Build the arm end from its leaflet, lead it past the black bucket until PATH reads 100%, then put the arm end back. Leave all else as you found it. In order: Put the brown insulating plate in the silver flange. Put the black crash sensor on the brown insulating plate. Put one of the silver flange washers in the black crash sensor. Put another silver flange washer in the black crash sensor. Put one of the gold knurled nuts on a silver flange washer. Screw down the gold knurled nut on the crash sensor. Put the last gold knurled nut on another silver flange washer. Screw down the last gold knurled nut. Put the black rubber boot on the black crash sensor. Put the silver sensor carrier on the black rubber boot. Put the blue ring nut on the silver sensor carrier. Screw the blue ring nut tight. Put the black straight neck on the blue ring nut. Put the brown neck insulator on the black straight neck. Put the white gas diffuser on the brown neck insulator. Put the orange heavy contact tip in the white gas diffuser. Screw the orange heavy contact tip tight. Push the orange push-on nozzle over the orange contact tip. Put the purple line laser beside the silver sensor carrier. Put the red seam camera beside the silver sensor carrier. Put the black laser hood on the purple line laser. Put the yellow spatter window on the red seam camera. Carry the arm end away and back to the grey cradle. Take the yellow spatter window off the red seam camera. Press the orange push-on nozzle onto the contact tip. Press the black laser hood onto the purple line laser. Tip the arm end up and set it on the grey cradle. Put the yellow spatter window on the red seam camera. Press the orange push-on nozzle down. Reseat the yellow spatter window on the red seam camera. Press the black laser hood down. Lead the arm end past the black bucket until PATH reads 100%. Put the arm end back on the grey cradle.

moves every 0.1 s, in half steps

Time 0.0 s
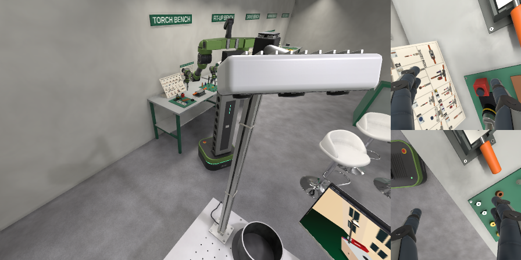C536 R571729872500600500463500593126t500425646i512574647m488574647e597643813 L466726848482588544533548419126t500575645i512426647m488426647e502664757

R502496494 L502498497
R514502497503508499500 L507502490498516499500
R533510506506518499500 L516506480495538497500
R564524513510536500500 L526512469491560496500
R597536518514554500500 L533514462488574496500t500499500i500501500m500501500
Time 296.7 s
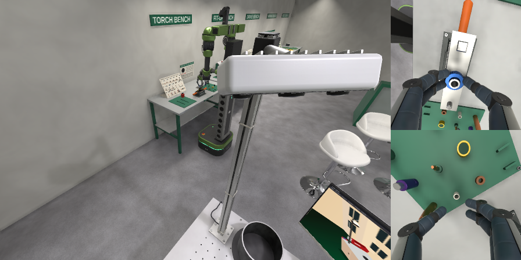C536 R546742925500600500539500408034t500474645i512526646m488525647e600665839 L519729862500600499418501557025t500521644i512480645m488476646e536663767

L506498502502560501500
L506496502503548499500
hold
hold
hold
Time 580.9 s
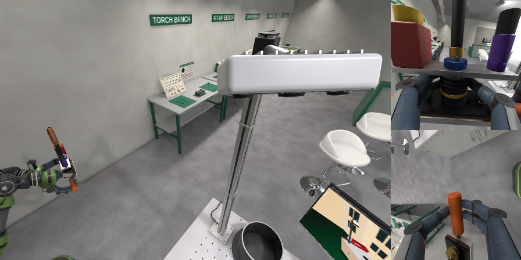C536 R350679380536588532436548440017t500483645i512517645m488517645e304697286 L328668407572511568569499427039t500526644i512469646m488470646e205697339

B559497500
B558498499
B556498499
B554498500
B552497501
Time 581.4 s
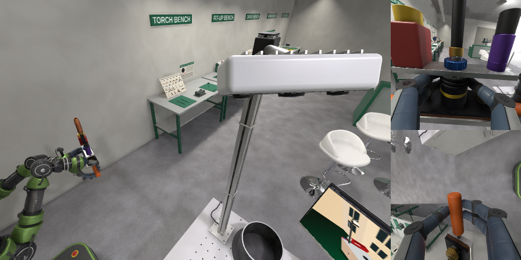C536 R369679402536588532436548440017t500483645i512517645m488517645e323697308 L347668428572511568569499427039t500526644i512469646m488470646e224697361

B550498500
B547498500
B544498500
B542498500
B539499500
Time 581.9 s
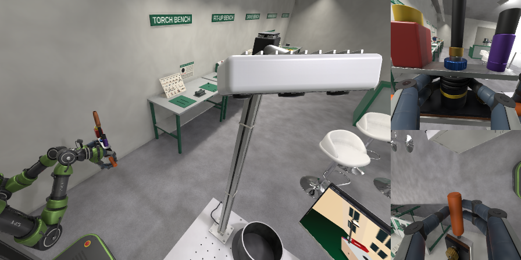C536 R385679419536588532436548440017t500483645i512517645m488517645e339697326 L363668446572510568569499427039t500526644i512469646m488470646e240697379

B536499500
B533498500
B531498500
B528499500
B525499500
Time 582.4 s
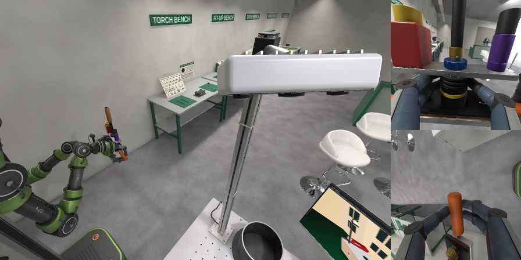C536 R395679431536588532436548440017t500483645i512517645m488517645e350697339 L374668458572511568569499427039t500526644i512469646m488470646e251697392

B522499500
B519499500
B515500500
B512500500
B509500500
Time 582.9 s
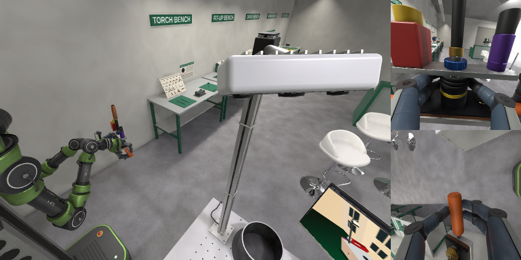C536 R401679437536588532436548440017t500483645i512517645m488517645e356697346 L379668464572511568569499427039t500526644i512469646m488470646e257697399

B506499500
hold
B502500500
B504500500
B507500500
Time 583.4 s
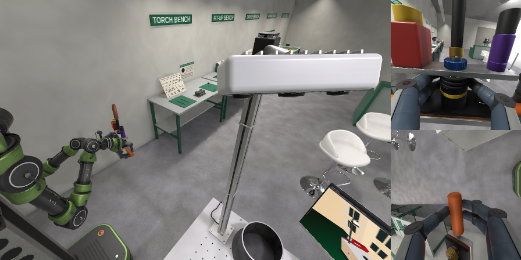C536 R402679438537587532437549440017t500483645i512517645m488517645e357697347 L380668465572510568569499427039t500526644i512469646m488470646e258697400

B510499500
B513500500
B517499500
B520499500
B523499500
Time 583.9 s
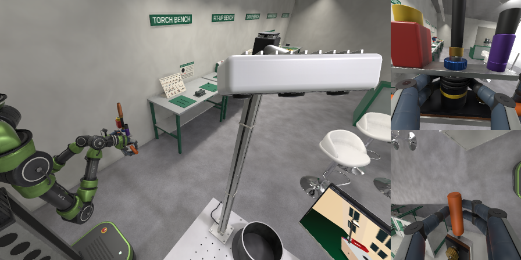C536 R407679445536587532436548440017t500483645i512517645m488517645e362697353 L385668472572510568569499427039t500526644i512469646m488470646e263697406

B525499499
B528499499
B531499500
B534499500
B537498500
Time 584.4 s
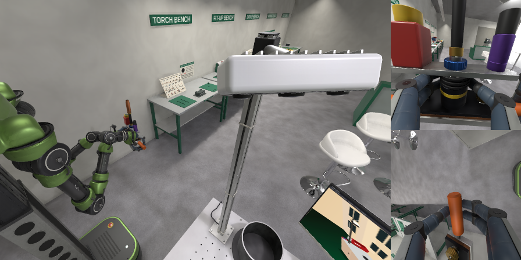C536 R417679456537587532436548440017t500483645i512517645m488517645e372697364 L396668483573510568568499427039t500526644i512469646m488470646e273697417

B540498500
B543498500
B545498500
B547498500
B549498500
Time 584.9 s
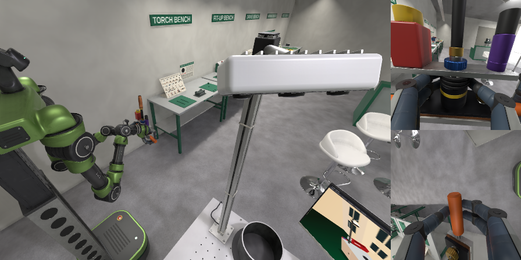C536 R433679473536588532436548440017t500483645i512517645m488517645e386697380 L411668500573510568569499427039t500526644i512469646m488470646e288697433

B552498499
B554498500
B556498500
B558497500
B560497499
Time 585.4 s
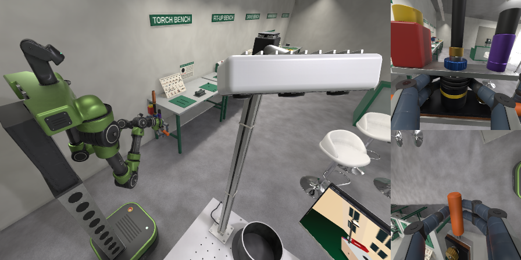C536 R451679494537587532436548440017t500483645i512517645m488517645e405697401 L430668521573510568568499427039t500526644i512469646m488470646e306697454

B561497500
B563498500
B564498500
B566497499
B567497500
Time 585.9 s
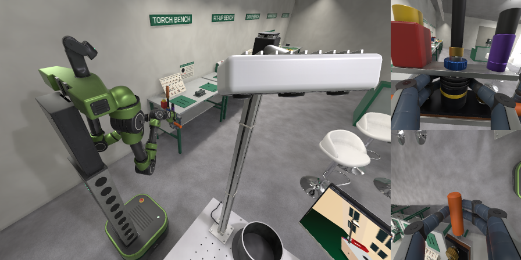C536 R473679519537587532436548440017t500483645i512517645m488517645e426697425 L451668546573510568568499427039t500526644i512469646m488470646e327697479

B568497500
B569497500
B570497499
B570497500
B570497500
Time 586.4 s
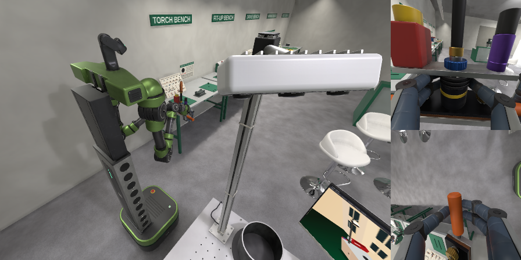C536 R497679546537588532436548440017t500483645i512517645m488517645e449697452 L475668572573511568568499427039t500526644i512469646m488470646e351697505

B571497500
B571497499
B571497499
B571497500
B572497500
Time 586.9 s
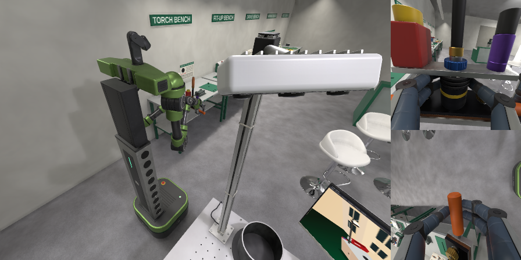C536 R521679573537588532436548440017t500483645i512517645m488517645e474697479 L499668600573510568568499427039t500526644i512469646m488470646e375697532

B571497500
B570497500
B569497500
B569497499
B568497499
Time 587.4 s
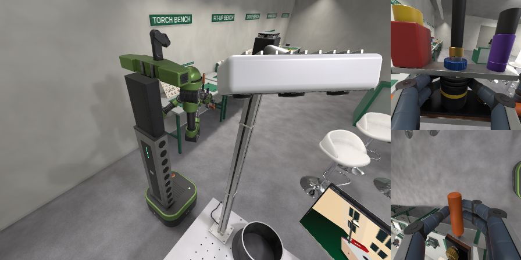C536 R545679599537588532436548440017t500483645i512517645m488517645e497697506 L523668626573510568568499427039t500526644i512469646m488470646e399697559

B567497500
B565497500
B564498500
B563498500
B562498500
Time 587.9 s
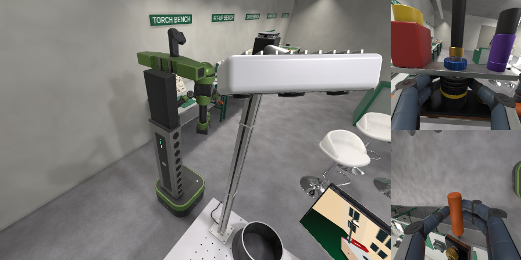C536 R567679624537588532436548440017t500483645i512517645m488517645e519697531 L545668651573510568568499427039t500526644i512469646m488470646e421697584

B560497499
B558497499
B556497500
B553498500
B551498500
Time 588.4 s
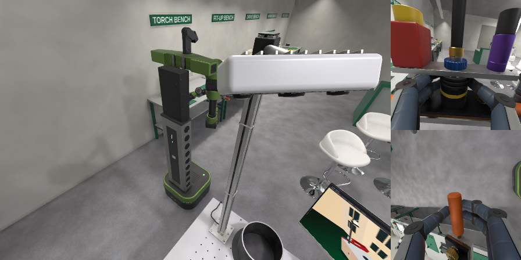C536 R586679645537588531436548440017t500483645i512517645m488517645e539697553 L565668672573511567568499427039t500526644i512469646m488470646e441697606

B549498500
B548498500
B545498500
B542498500
B539498500
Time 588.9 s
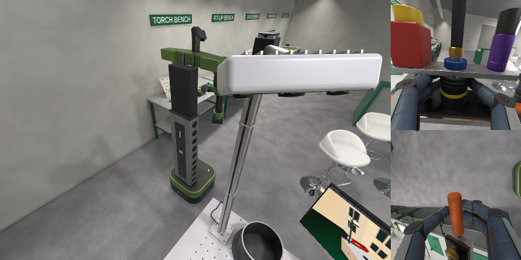C536 R602679663537588531436548440017t500483645i512517645m488517645e555697570 L580668690573511568568499427039t500526644i512469646m488470646e457697624

B537499499
B534499500
B531499500
B528499500
B526499500
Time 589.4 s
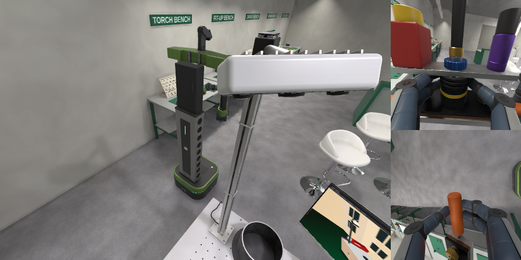C536 R613679675537588531436548440017t500483645i512517645m488517645e566697583 L591668702573511567568499427039t500526644i512469646m488470646e468697637

B523499500
B520499500
B516499500
B513499500
B510499500
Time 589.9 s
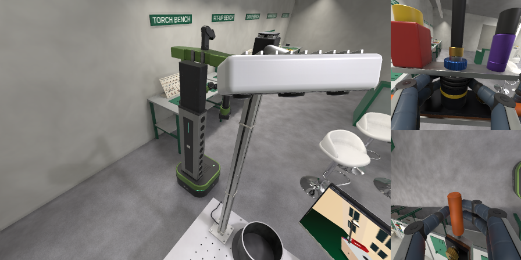C536 R619679681537588531436548440017t500483645i512517645m488517645e573697590 L597668709573511567568499427039t500526644i512469646m488470646e474697644

B507500500
hold
B502499501
B503496504
B505492510
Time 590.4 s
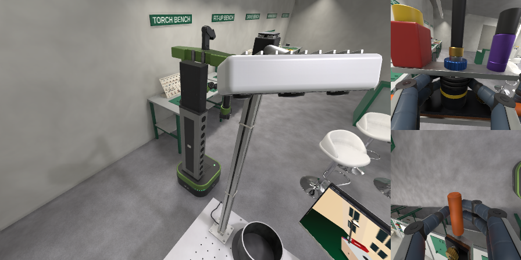C536 R619679683537587532436549440017t500483645i512517645m488517645e575697592 L598668710573510568568498427039t500526644i512469646m488470646e476697645

B508487515
B511482521
B514478526
B517474532
B520470537
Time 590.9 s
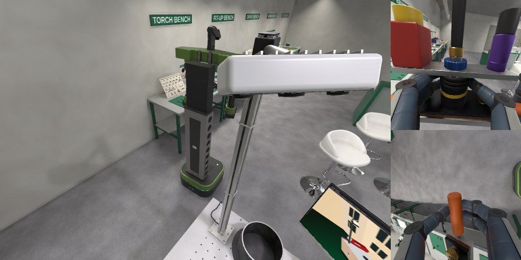C536 R625679691534587535442548434017t500483645i512517645m488517645e586697595 L601668716566510574575499434039t500526644i512469646m488470646e484697641

B522466542
B524462546
B527459551
B530456555
B533452559
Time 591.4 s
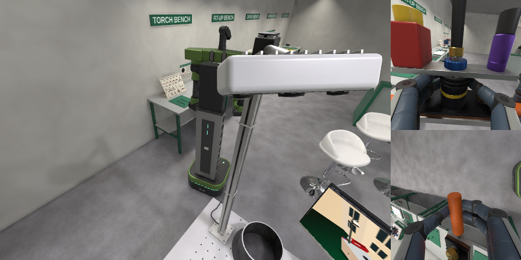C536 R631679707527587540454548425017t500483645i512517645m488517645e610697606 L603668727552510585585499448039t500526644i512469646m488470646e501697633

B535449563
B537447566
B539445569
B540442572
B542440575
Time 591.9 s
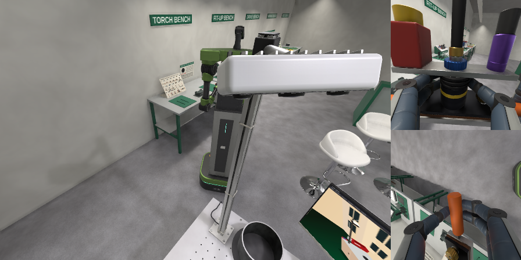C536 R637679731516588546474548416017t500483645i512517645m488517645e639697627 L605668744530510595595499470039t500526644i512469646m488470646e527697628

B543439577
B544438579
B545437580
B546435581
B546435581
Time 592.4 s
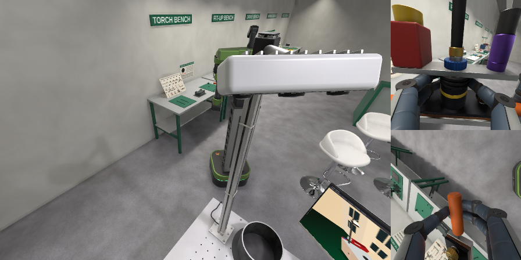C536 R635679759503588548498548412017t500483645i512517645m488517645e667697660 L601668763502510599600499498039t500526644i512469646m488470646e559697630

B546435581
B546435581
B546435581
B545437581
B544438579
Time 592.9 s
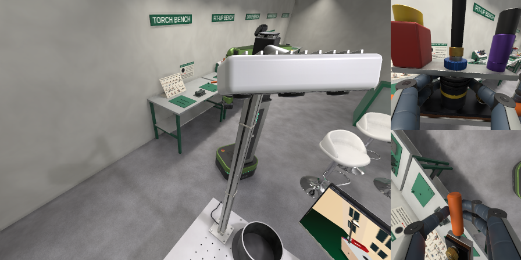C536 R626679787489588547523548416017t500483645i512517645m488517645e684697700 L592668780474510596596499526039t500526644i512469646m488470646e589697641

B543439577
B542440575
B541442573
B539443570
B537446567
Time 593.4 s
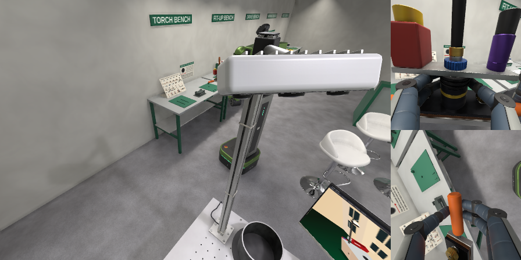C536 R611679808477588543544548424017t500483645i512517645m488517645e689697741 L580668793450510586586499550039t500526644i512469646m488470646e613697658

B535449564
B533452560
B531454556
B529458552
B526461548
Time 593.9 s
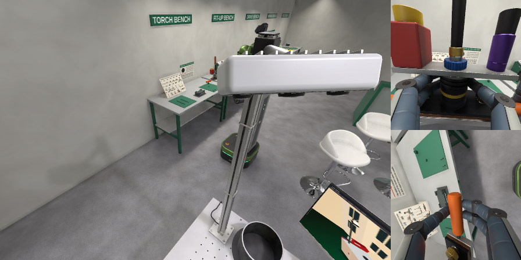C536 R595679822469588537559548435017t500483645i512517645m488517645e685697772 L568668801434510574574499567039t500526644i512469646m488470646e629697676

B523465543
B520469538
B518473533
B514477528
B511482523
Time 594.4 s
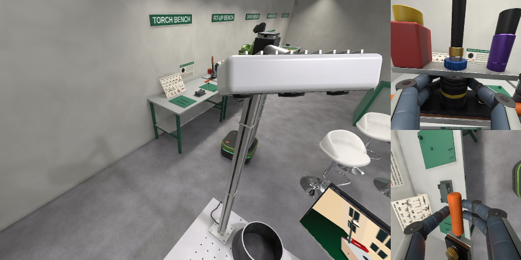C536 R584679828465588533566548443017t500483645i512517645m488517645e680697792 L560668804425511565566499576039t500526644i512469646m488470646e636697688

B509486517
B506490511
B503495506
hold
hold
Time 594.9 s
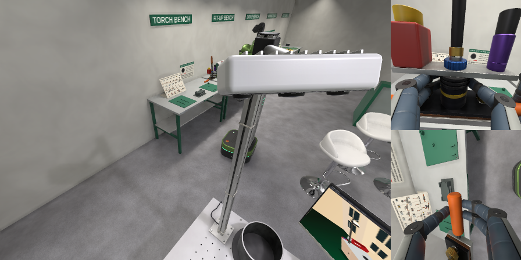C536 R582679830464588532568548445017t500483645i512517645m488517645e678697797 L558668805423510563563499577039t500526644i512469646m488470646e638697692

hold
hold
hold
hold
B503498500
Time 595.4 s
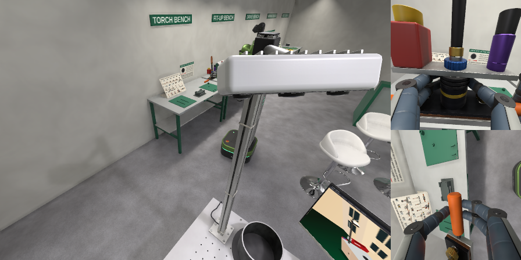C536 R582679829464588532568548445017t500483645i512517645m488517645e678697797 L558668804423510563563499577039t500526644i512469646m488470646e638697692

B511494500
B523488500
B534482500
B544477501
B551473501
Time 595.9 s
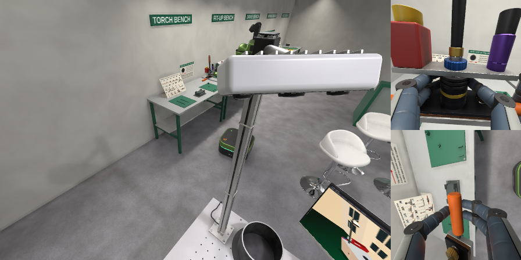C536 R573679844464587532568549445017t500483645i512517645m488517645e670697809 L549668818423510563563499578039t500526644i512469646m488470646e631697704

B557470501
B559468500
B559468500
B557469500
B552472501
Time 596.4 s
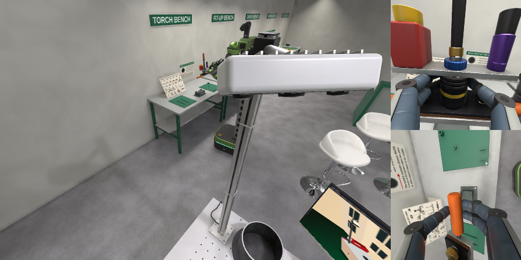C536 R556679873464588532568548445017t500483645i512517645m488517645e653697838 L532668848423511563563499578039t500526644i512469646m488470646e614697733

B545476501
B536481501
B527486500
B515492500
L507490490
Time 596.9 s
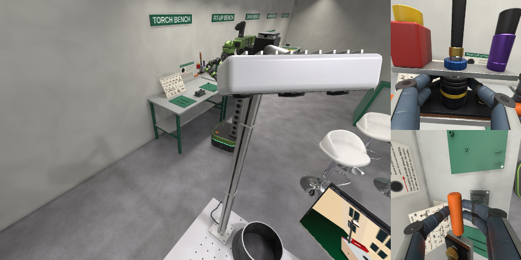C536 R547679888464588532568548445017t500483645i512517645m488517645e644697855 L523669863423511563563499578039t500526644i512469646m488470646e604696749

hold
hold
hold
hold
hold
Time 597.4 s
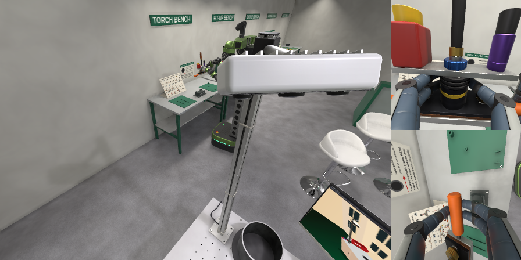C536 R547679886464588532568548445017t500483645i512517645m488517645e644697854 L524668861423510563563499578039t500526644i512469646m488470646e604697749

hold
hold
hold
hold
hold
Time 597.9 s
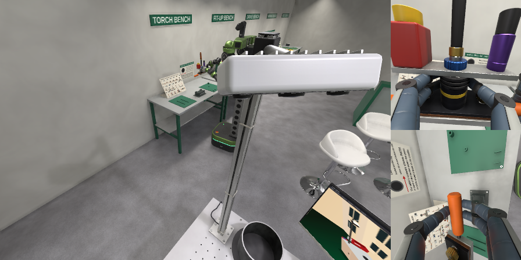C536 R548679886464587532568548445017t500483645i512517645m488517645e644697855 L524668861423510563563499578039t500526644i512469646m488470646e604697749

hold
hold
hold
R503520499 L504516498
R501546498501500503500 L501540498501500503500
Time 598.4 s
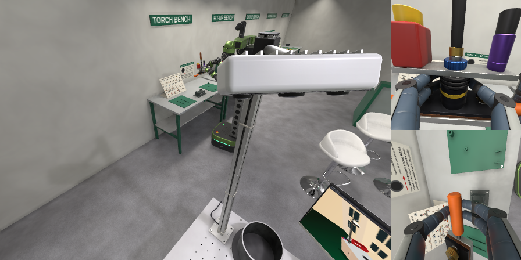C536 R547680887464588532568548445017t500483645i512517645m488517645e644697855 L524669862423510563563499578039t500526644i512469646m488470646e604697749

R497580501 L500574500
R494604501501500506500 L497594501501500506500
R493618503501498506500 L497610501501500506500
R493626503502498508500 L496616502500500507500
R493628503 L497620501500500507500
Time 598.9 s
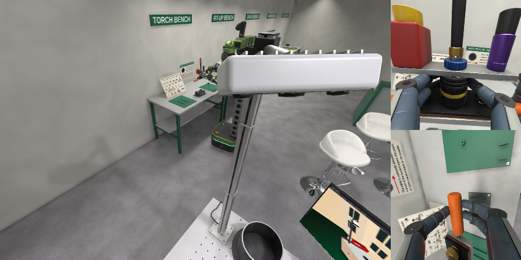C536 R545700888461586532567551446017t500483645i512517645m488517645e656697854 L522689862422507563563500578039t500526644i512469646m488470646e607696746

R493630503502498508500 L497620501501498506500
R493628503 L497620501501498506500
R493628503503498507500 L496620502501500506500
R493628503501500506500i500478490 L496620502500500507500
R493628503500500507500 L496620502500500507500
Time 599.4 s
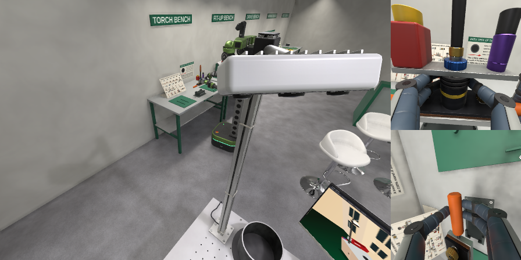C536 R543725889457584533565554447017t500483645i512517645m488517645e664697853 L521713863422504562562502578039t500526644i512469646m488470646e606696747

R494622501500500507500 L497614501501500506500
R497612501 L500604500501500506500
R500592500 L501584498
R501570498 L504562498
R503542499 L504536498
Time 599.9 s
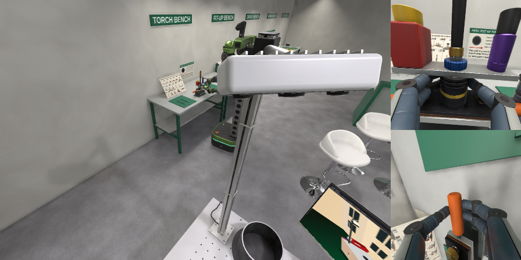C536 R542744889455583533564556447017t500483645i512517645m488517646e664697853 L520732863421502562562503579039t500526644i512469646m488470646e603697752

R504522498
hold
hold
hold
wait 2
R503504499 L506500499
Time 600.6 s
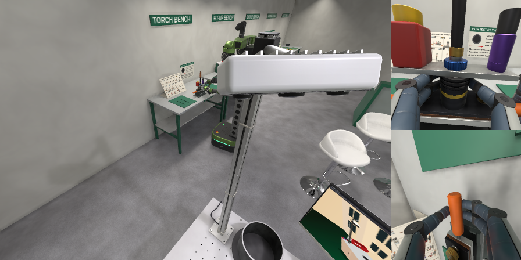C536 R542746889455583533564556447017t500483645i512517645m488517645e664697853 L520734863421502562562503579039t500526644i512469646m488470646e602697753

R504510501 L506506499
R504518501500498500500 L507512500
R504520501 L506514499
R503522499 L506516499500500500500
R503522499 L504516498
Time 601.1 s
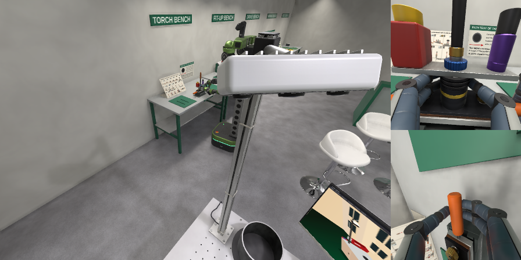C536 R543750889455583533564556447017t500483645i512517645m488517645e664697853 L520737863421502561562503579039t500526644i512469646m488470646e601697754

R502520501 L503516499500498500500
R502518501 L503514499
R502516501500500500500 L504512501
hold
hold
